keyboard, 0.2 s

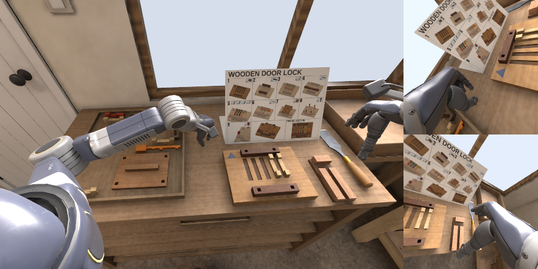R 393 321 306, 0 100 0, 34 0 94, 96, tips 15 -12 123, 21 106 124, 4 106 125, -13 107 122, -28 104 102. L 14 477 441, 3 100 4, -58 5 -82, 9, tips 15 -30 124, 15 -64 126, 7 -43 74, -10 -40 66, -21 -40 59. Base. Head 20 45. Camera 571, 0 71 70, 100 0 0

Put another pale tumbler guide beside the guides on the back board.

L> a54 w16 q12 x1
